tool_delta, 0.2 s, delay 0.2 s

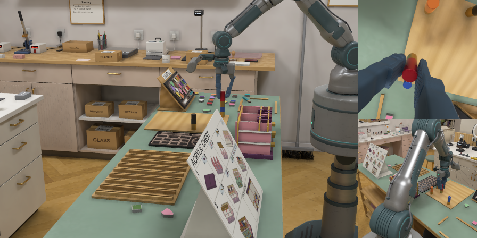R 183 531 2028, -1 100 0, -98 -1 20, 20. Base. Camera 1522, 0 30 95, 100 1 0

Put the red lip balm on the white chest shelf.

R569459444500500500495 B500500500
